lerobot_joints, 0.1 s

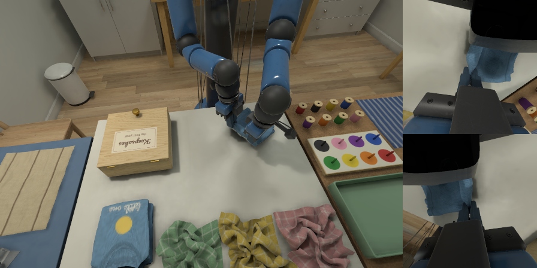R joints -17 7 102 7 -103 -17, 472 -65 48, 7 15 -99, 59 -80 -8, 8. L joints -23 34 61 5 -103 -119, 553 -7 47, -16 -2 -99, -59 80 8, 8. Torso joints 671. Base. Camera 908 -219 609, -58 5 -81, 13 99 -4
{"right_j1.pos": -17.3, "right_j2.pos": 7.2, "right_j3.pos": 101.8, "right_j4.pos": 7.2, "right_j5.pos": -102.6, "right_j6.pos": -16.9, "right_grip.pos": 8, "left_j1.pos": -23.3, "left_j2.pos": 34.1, "left_j3.pos": 61.2, "left_j4.pos": 4.7, "left_j5.pos": -103.2, "left_j6.pos": -119.4, "left_grip.pos": 8, "t1.pos": 671.3, "forward.pos": 0.0, "left.pos": 0.0, "turn_left.pos": 0.0}

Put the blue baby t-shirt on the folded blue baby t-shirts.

{"right_j1.pos": -19.3, "right_j2.pos": 7.4, "right_j3.pos": 105.1, "right_j4.pos": 3.5, "right_j5.pos": -105.0, "right_j6.pos": -16.9, "right_grip.pos": 7, "left_j1.pos": -22.1, "left_j2.pos": 31.3, "left_j3.pos": 69.6, "left_j4.pos": 6.7, "left_j5.pos": -105.4, "left_j6.pos": -119.0, "left_grip.pos": 7, "t1.pos": 671.5, "forward.pos": -0.1, "left.pos": 0.2, "turn_left.pos": 0.0}
